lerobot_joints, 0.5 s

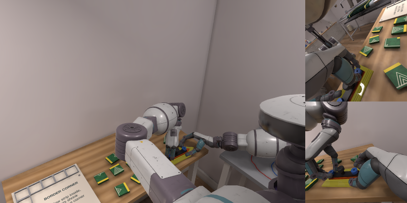R joints 47 64 -55 112 36 -13 81, 658 -192 25, 17 75 -63, 98 -9 16, 49, tips 28 25 153, 34 94 154, 11 94 153. L joints 100 4 -100 66 106 -111 -148, 650 -75 42, -2 2 -100, 84 -55 -3, 13, tips 23 -37 153, 35 -75 156, 8 -66 153. Torso joints 510. Base. Camera -48 459 911, 73 -44 -52, -50 -87 3
{"right_j1.pos": 47.0, "right_j2.pos": 64.5, "right_j3.pos": -55.1, "right_j4.pos": 111.8, "right_j5.pos": 36.4, "right_j6.pos": -13.1, "right_j7.pos": 81.2, "right_grip.pos": 41, "right_thumb_x.pos": 27.6, "right_thumb_y.pos": 24.6, "right_thumb_z.pos": 153.3, "right_index_x.pos": 33.8, "right_index_y.pos": 93.7, "right_index_z.pos": 154.2, "right_middle_x.pos": 10.7, "right_middle_y.pos": 94.5, "right_middle_z.pos": 153.5, "left_j1.pos": 100.2, "left_j2.pos": 3.8, "left_j3.pos": -100.1, "left_j4.pos": 66.4, "left_j5.pos": 106.0, "left_j6.pos": -110.6, "left_j7.pos": -147.8, "left_grip.pos": 11, "left_thumb_x.pos": 23.4, "left_thumb_y.pos": -37.0, "left_thumb_z.pos": 153.0, "left_index_x.pos": 34.7, "left_index_y.pos": -75.1, "left_index_z.pos": 155.6, "left_middle_x.pos": 8.2, "left_middle_y.pos": -66.2, "left_middle_z.pos": 152.8, "t1.pos": 509.5, "forward.pos": 0.0, "left.pos": 0.0, "turn_left.pos": 0.0}

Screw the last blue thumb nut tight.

{"right_j1.pos": 47.9, "right_j2.pos": 64.3, "right_j3.pos": -56.8, "right_j4.pos": 111.0, "right_j5.pos": 37.4, "right_j6.pos": -13.1, "right_j7.pos": 80.4, "right_grip.pos": 48, "right_thumb_x.pos": 21.6, "right_thumb_y.pos": 18.8, "right_thumb_z.pos": 153.3, "right_index_x.pos": 33.8, "right_index_y.pos": 96.6, "right_index_z.pos": 154.2, "right_middle_x.pos": 8.7, "right_middle_y.pos": 96.5, "right_middle_z.pos": 154.5, "left_j1.pos": 99.7, "left_j2.pos": 4.8, "left_j3.pos": -99.0, "left_j4.pos": 65.8, "left_j5.pos": 108.9, "left_j6.pos": -108.9, "left_j7.pos": -142.2, "left_grip.pos": 13, "left_thumb_x.pos": 23.4, "left_thumb_y.pos": -35.9, "left_thumb_z.pos": 153.0, "left_index_x.pos": 34.6, "left_index_y.pos": -76.3, "left_index_z.pos": 155.7, "left_middle_x.pos": 8.2, "left_middle_y.pos": -67.2, "left_middle_z.pos": 152.8, "t1.pos": 509.3, "forward.pos": -0.1, "left.pos": 0.1, "turn_left.pos": 0.0}
